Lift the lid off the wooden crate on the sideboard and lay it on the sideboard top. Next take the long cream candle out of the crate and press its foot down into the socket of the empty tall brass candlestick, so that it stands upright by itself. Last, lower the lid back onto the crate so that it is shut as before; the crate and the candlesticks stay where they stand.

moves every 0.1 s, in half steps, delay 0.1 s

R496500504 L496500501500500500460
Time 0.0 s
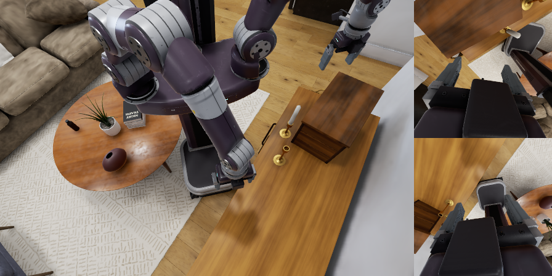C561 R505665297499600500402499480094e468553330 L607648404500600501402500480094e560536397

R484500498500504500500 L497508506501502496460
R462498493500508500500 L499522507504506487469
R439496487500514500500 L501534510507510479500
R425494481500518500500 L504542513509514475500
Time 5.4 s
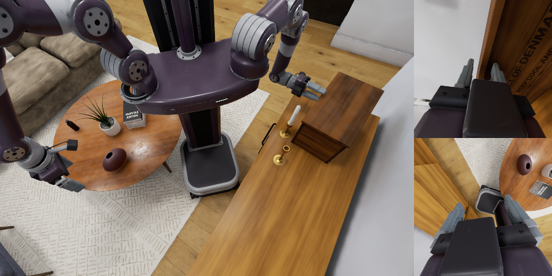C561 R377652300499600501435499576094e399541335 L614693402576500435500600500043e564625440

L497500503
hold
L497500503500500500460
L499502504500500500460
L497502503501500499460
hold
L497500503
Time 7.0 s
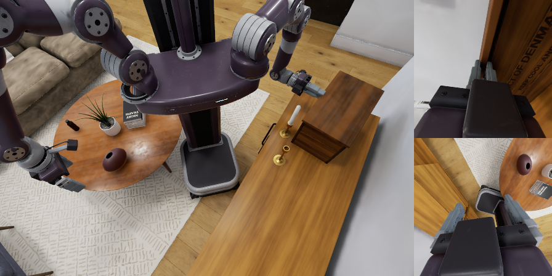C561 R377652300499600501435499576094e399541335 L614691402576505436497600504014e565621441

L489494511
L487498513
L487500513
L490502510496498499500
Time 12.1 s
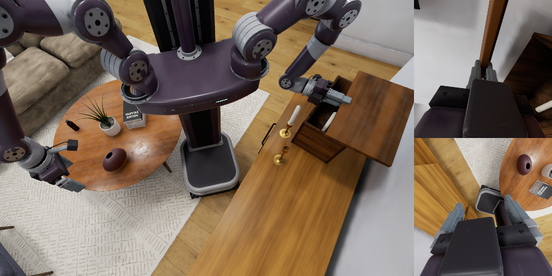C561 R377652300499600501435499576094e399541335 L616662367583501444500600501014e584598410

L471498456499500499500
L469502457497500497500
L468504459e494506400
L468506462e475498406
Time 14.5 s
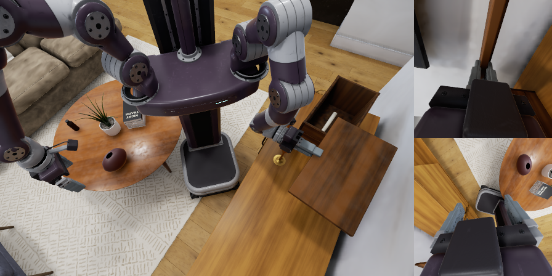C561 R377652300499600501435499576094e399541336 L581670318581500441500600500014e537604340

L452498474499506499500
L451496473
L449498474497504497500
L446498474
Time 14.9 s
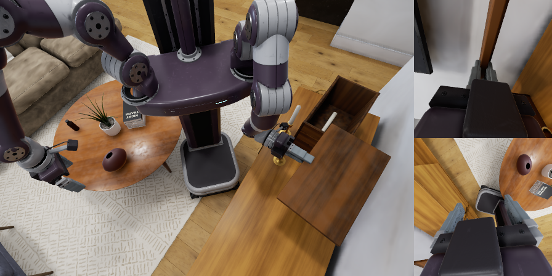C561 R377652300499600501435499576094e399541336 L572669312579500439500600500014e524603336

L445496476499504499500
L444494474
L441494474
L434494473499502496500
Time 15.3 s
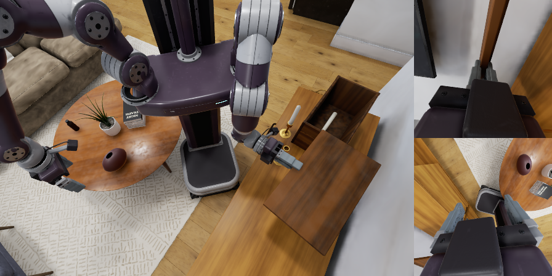C561 R377652300499600501435499576094e399541336 L561669307579501438499600500014e511602335

L431494473
L428494473497502497500
L425494473
L417492470497500497500
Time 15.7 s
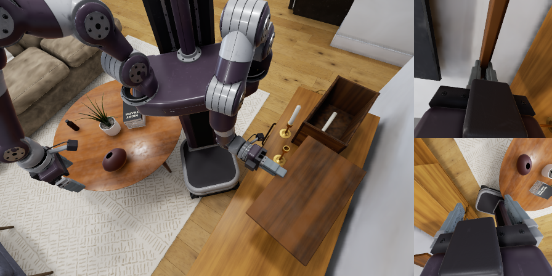C561 R377652300499600501435499576094e399541336 L546668300579501439500600501014e496600337

L410490468
L401488468497498497500
L400488469497498497500
L400488469497498497500
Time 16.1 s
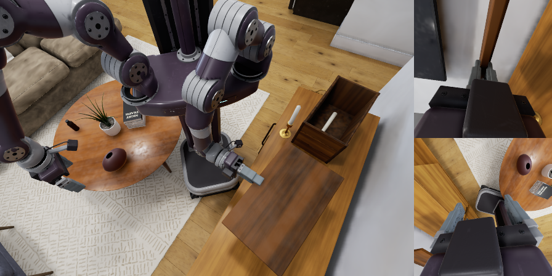C561 R377652300499600501435499576094e399541336 L523666293581501441499600501014e480599340

L400486469497498497500
L405488472497498497500
L415488477496498496500
L431490481
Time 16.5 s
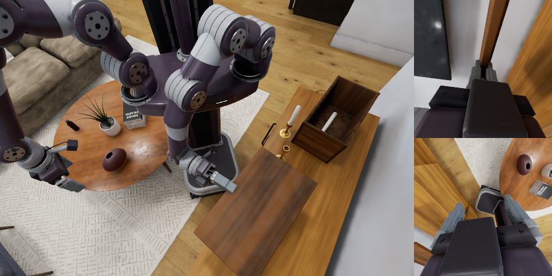C561 R377652300499600501435499576094e399541336 L504664288583501444500600501014e472601342

L444490483497500497500
L455492485497498497500
L466494491
L480496494
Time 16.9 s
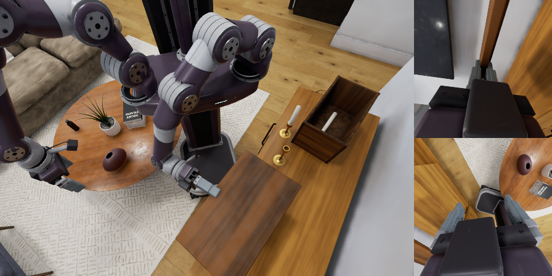C561 R377652300499600501435499576094e399541336 L493662284583501445500600501014e467604343

hold
hold
hold
hold
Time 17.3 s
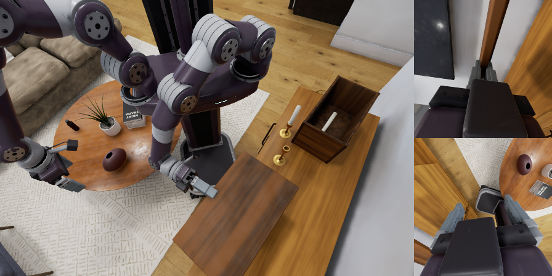C561 R377652300499600501435499576094e399541336 L491662284583500444500600500014e466605343

L496500501497498497500
R494506503
R494510503e518504490 L499506501e516498485
R497518503e520512492 L499514501e516506485
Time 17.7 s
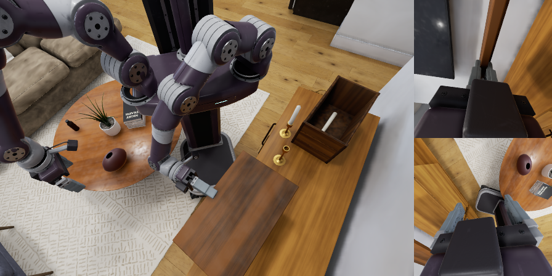C561 R377653300499600501435499576094e399541336 L491662284584500445500600500014e466605343

R497526503e520520492 L496522501e516516485
R496534501e518528490 L496530501e516526485
R496540501e518534490 L496538501e517532486
R497548503e517538489 L496546501e517538486
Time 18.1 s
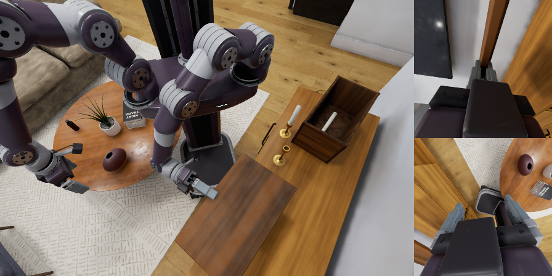C561 R377660300499600501435499576094e399549336 L491669284584500445500600500014e466612342

R497554503e514542486 L496550501e516544485
R496552501e516540487 L497548500e517542486
R496546501e518538490 L499544501e517538486
R496542501e518536493 L497540503e516534487
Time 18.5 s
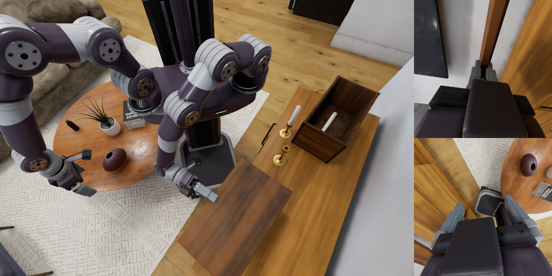C561 R377670300499600501435499576094e399556335 L491679283584500445500600500014e466621342

R497542503e518536493 L497540503e516534487
R497544503e517536492 L496540501e514534486
R496546501e517538492 L497542500e514536486
R496546501e517538492 L497544500e516538487
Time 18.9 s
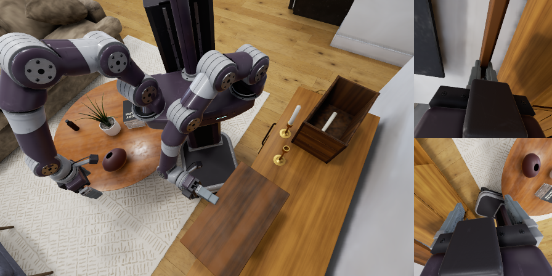C561 R377679300499600501435499576094e399566335 L491688284584500445500600500014e466630342

R497542503e518536493 L496540501e516534487
R497544503e517536492 L497540503e514534489
R497542503e517536492 L497538503e514532489
R496540501e518534493 L497538500e514532489
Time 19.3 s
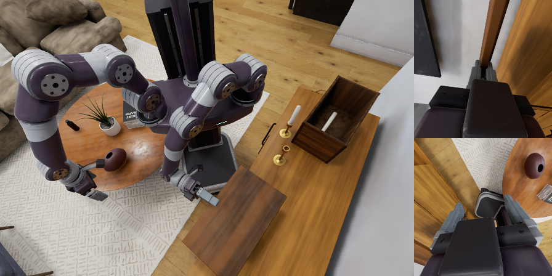C561 R377690300499600501435499576094e399577335 L491699284584500445500600500014e466642342

R496542501e517536492 L497540500e514534489
R496542501e517536492 L499540501e514534489
R497544503e517536492 L497540503e514534489
R497542503e517534492 L496538501e514532489
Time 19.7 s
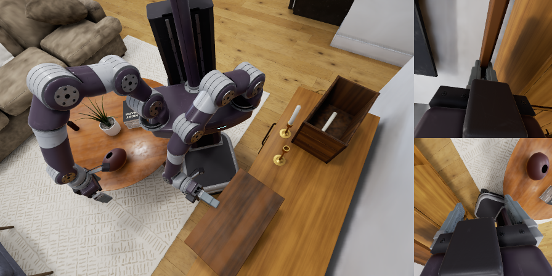C561 R377697300499600501435499576094e399584335 L492707284584500445500600500014e466648342

R499540501e517534492 L497536500e513532487
R497540500e517534492 L497538500e513532487
R496540501e517532494 L497536503e513530490
R497540503e517532494 L497536503e513530490
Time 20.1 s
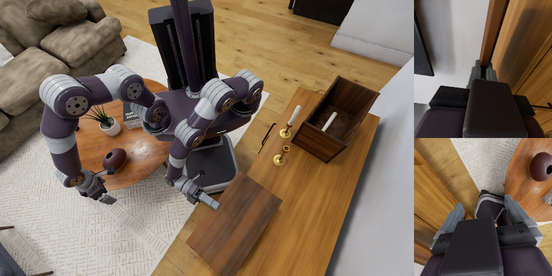C561 R377707300499600501435499576094e399595335 L491716284584500445500600500014e466659342

R497540503e516532493 L497536500e514532489
R496540501e516532493 L497536500e514532489
R496540501e516534493 L499538501e513532490
R497540503e517532494 L499538501e513532490
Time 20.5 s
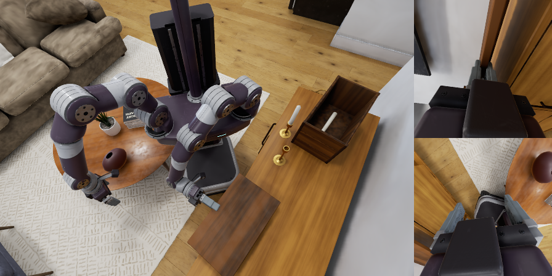C561 R377716300499600501435499576094e399603335 L491725284584500445500600500014e466667342

R499540501e516532493 L497538500e513532490
R499540501e516532493 L496536501e511532489
R496538501e516532493 L497534503e513530490
R496534501e517530497 L499530501e513526490
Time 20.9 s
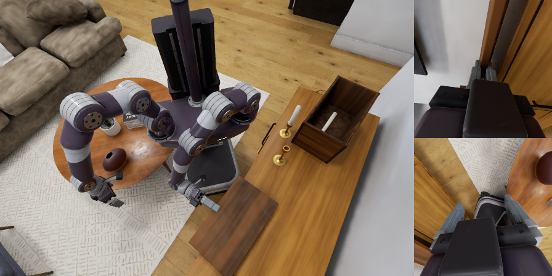C561 R377723300499600501435499576094e399610335 L491732284584500445500600500014e466674342

R497528503e520526500 L497524500e513520490
R499518501e518516499 L497516500e513512490
R499510501 L499508501e513506493
Le510498490
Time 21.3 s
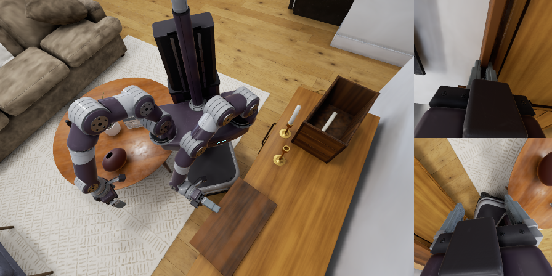C561 R377727300499600501435499576094e400616336 L491736284584500445500600500014e466679342

hold
hold
hold
L497504500
L497508500
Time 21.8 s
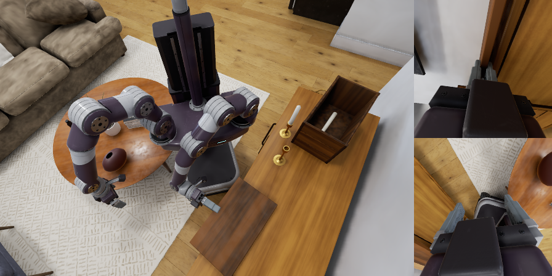C561 R377727300499600501435499576094e400616336 L491737284584500445500600500014e467680342

L497508500497500494500
L496508501
L497510500
L497512500
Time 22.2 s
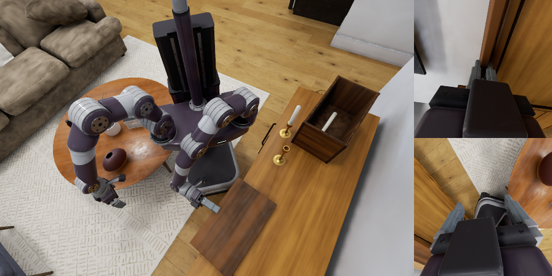C561 R377728300499600501435499576094e400616336 L491739283584499445501600500014e466683342

L499512501
R497502503 L499498501
hold
hold
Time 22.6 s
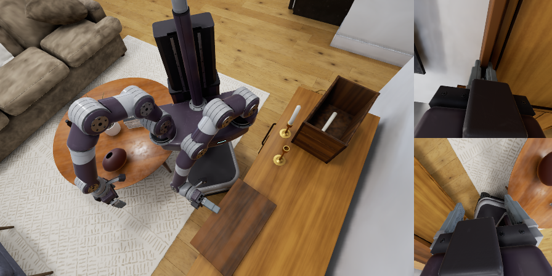C561 R377727300499600501435499576094e400616336 L491740283583499445501600499014e467684342

hold
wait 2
L499500501500500500529
hold
hold
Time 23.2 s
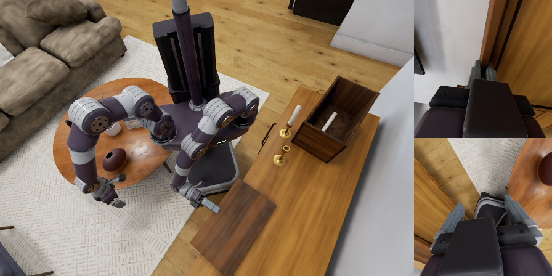C561 R377727300499600501435499576094e400616336 L491739283584500445500600500042e467683342

L497504500
hold
hold
L494500503
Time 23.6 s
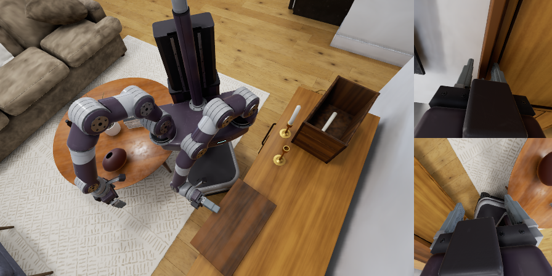C561 R377727300499600501435499576094e400616336 L491740283584499445501600500043e467683342

L483502511
L470502521
L469496528501500501500
L477488534506498506500
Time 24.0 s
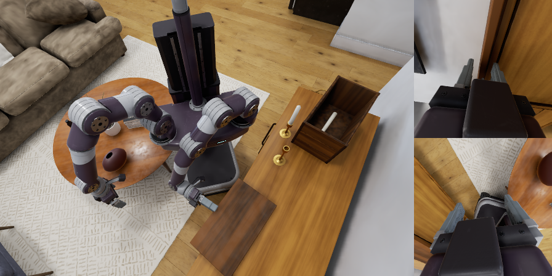C561 R377727300499600501435499576094e400616336 L487739286584499445501600500043e464683345

L498472541513494513500
L521458547520492520500
L546450550522492523500
L565448549521494521500
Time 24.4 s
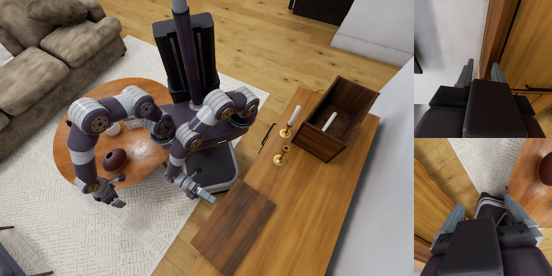C561 R377727300500600501435499576094e400616336 L488733294584512447491599509043e464669348

L577452542518496521500
L586458533517496520500
L592464528515496516500
L595468525514498514500
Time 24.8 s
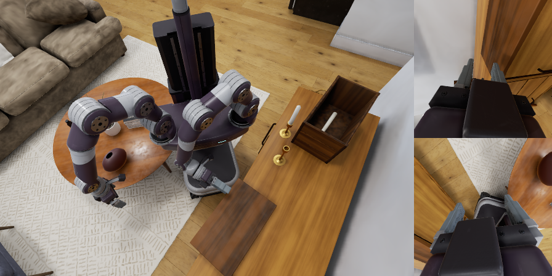C561 R377727300500600501435499576094e400616336 L507722304580535452473593524043e481638354

L595472522513500513500e600430516
Re517494497 L596472523513500513500e599434518
L596474523511500514500
L595474525510500513500
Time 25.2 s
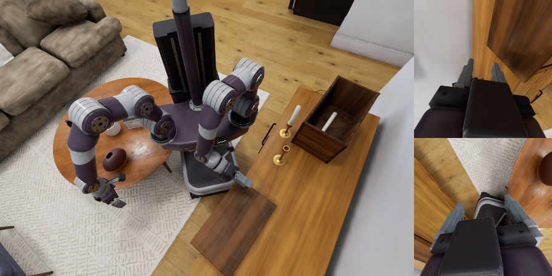C561 R377727300500600501435499576094e400616336 L526716307576547455465588532043e495627358

L593474526510500513500
L592474528510502513500
L593472532508502511500
L590472535508502511500
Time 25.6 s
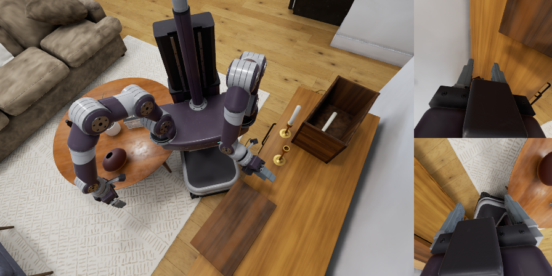C561 R377727300500600501435499576094e400616336 L548710312569558457456581539043e513615368

L587472537507500513500
L586468539506500511500
L585462543504502510500
L583456545504502510500
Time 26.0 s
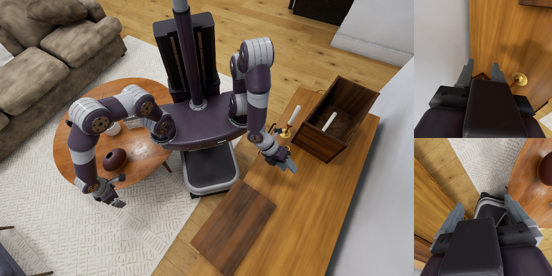C561 R377727300500600501435499576094e400616336 L569705320561568460449573546043e521605378

L583452547504500507500
L583448553504500507500
L580446561506500506500
L581446569510498504500
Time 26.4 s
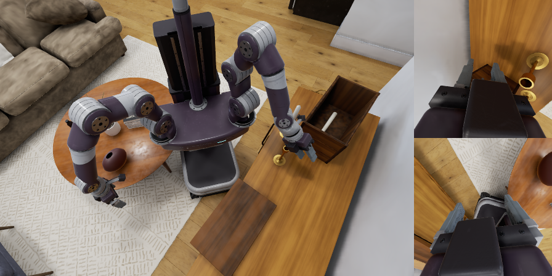C561 R377727300500600501435499576094e400616336 L587698331553577464443564552043e521601386

L573456568513498504500
L565482568515498510500
L564490574520496511500
L569496587523494511500
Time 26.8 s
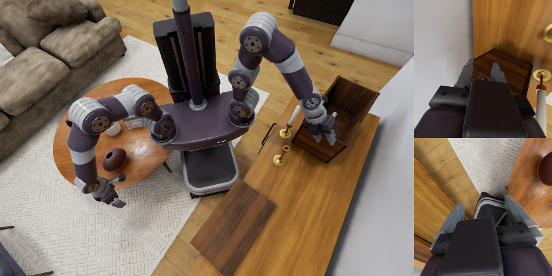C561 R377727300499600501435499576094e400616336 L604688346547584472439554558043e525596385

L569508592525494512500
L564522594528494512500
L561536591530492513500
L557546590530492513500
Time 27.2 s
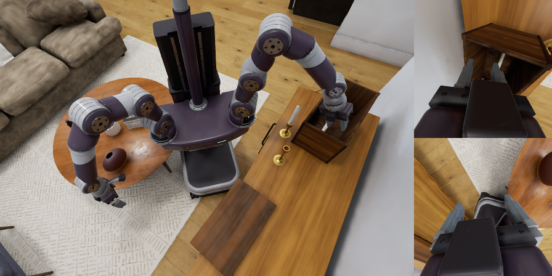C561 R377727300500600501435499576094e400616336 L617689362540591487433538563043e535597384

L554554587528494512500
L550560585527494510500
L545560580527494510500
L542560577527496510500
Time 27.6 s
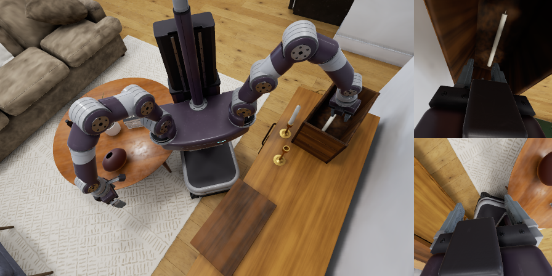C561 R377727300500600501435499576094e400616335 L630700380530595508427517566043e554604384

L535552564521496507500
L525542548516496504500
L512526533511498503500
L503510517
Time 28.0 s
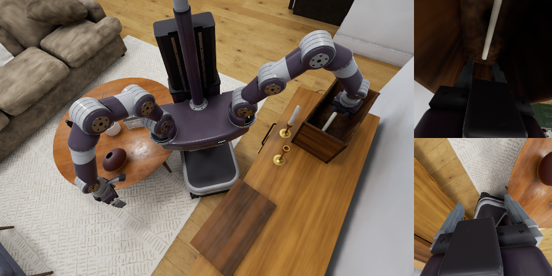C561 R377727300499600501435499576094e400617335 L638712394523595523424502565043e568612385

hold
hold
L497504503
L496518501496500504500
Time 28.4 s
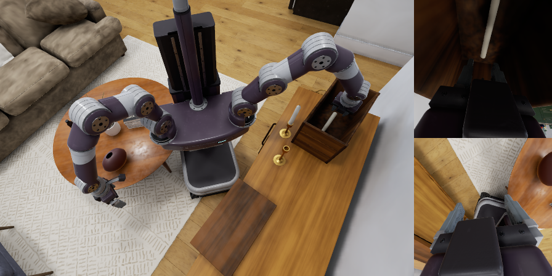C561 R377727300499600501435499576094e400617335 L639713395522594526424500565043e570614385

L494536500489498511500
L494554500481498515500
L496564501479500518500
L499562507479500518500
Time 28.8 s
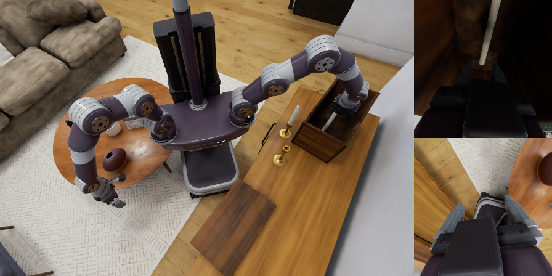C561 R377727300499600501435499576094e400616335 L639720395514597518423499564043e575618387

L501558513479500515500
L503544514483500511500
L503530511486500508500
L500516508
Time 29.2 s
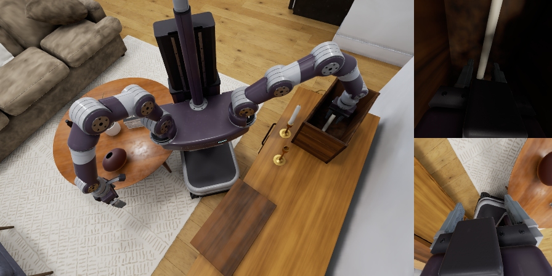C561 R377727300499600501435499576094e400617335 L640733397502600503424499565043e583628392

hold
hold
hold
hold
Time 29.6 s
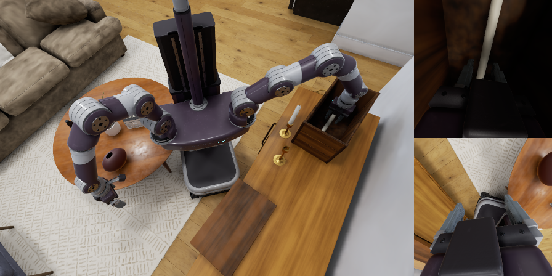C561 R377727300499600501435499576094e400617335 L640735397500600500424500565043e585631394

L499504501
L499508501
L497510500
L497510500
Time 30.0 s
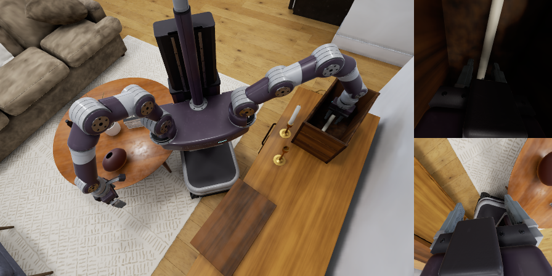C561 R377727300499600501435499576094e400617335 L640736397500600500424500565043e585631394

L497510500
L496510501
L496510501
L497510503
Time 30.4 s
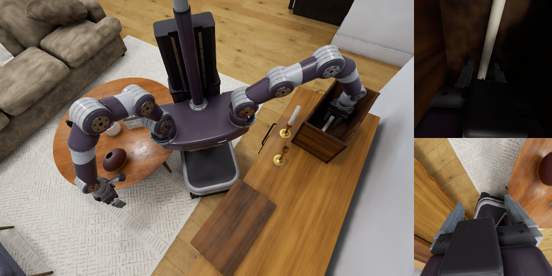C561 R377727300499600501435499576094e400617335 L640738397500600500424500565043e586633394

L497510503
L496510501
L496510501
L496512501
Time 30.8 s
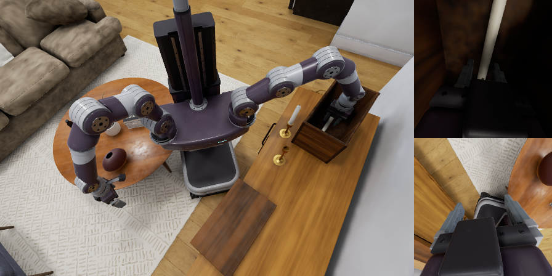C561 R377727300499600501435499576094e400617335 L640740397500600500424500565043e587634394

L496500501
hold
hold
hold
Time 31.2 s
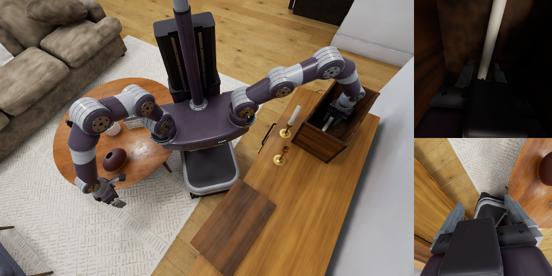C561 R377727300499600501435499576094e400617335 L640740397500600500424500565043e587634394

hold
R497502503
L499500501500500500460
L499500501500500500460
L496500501500500500478
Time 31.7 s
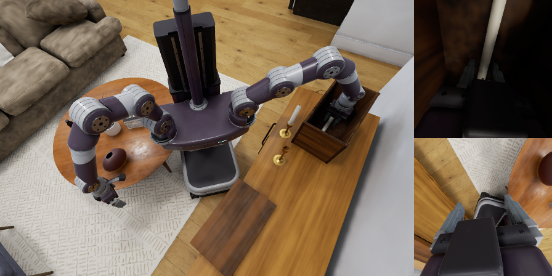C561 R377727301499600501435499576094e400616336 L640740397500600500424500565023e587634394

hold
hold
hold
L497482500497498500500
L497460497496494499500
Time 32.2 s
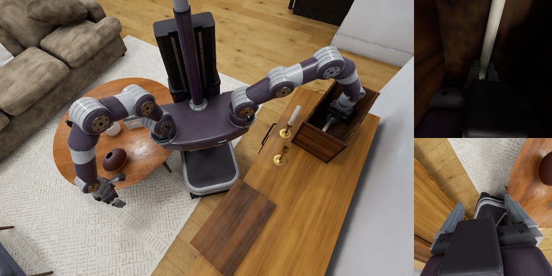C561 R377727301499600501435499576094e400616336 L640739397500600500423500564019e587634394

L496436490490488499500
L494420486483480497500
L492410483479476496500
L487404482477474494500
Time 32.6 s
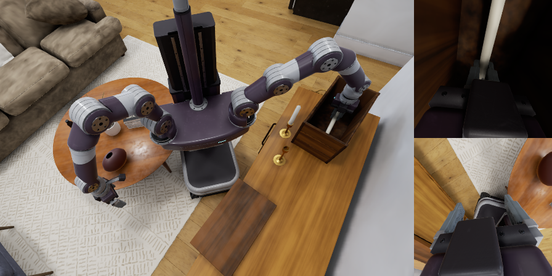C561 R377727301499600501435499576094e400616336 L640724394503600492417508555019e581626395

L483404480476472493500
L478410480477470491500
L475422474480470491500
L473432467482470490500
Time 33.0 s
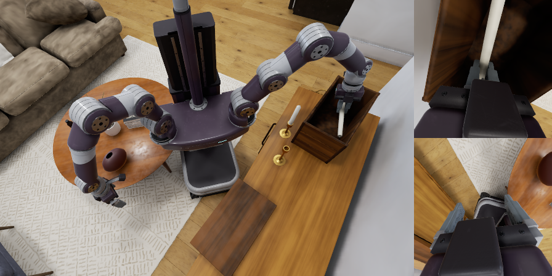C561 R377727301499600501435499576094e400616336 L636704389514596478408521533019e568613395

L475444460485470487500
L474456453486470486500
L472466449487470484500
L474472447490470484500
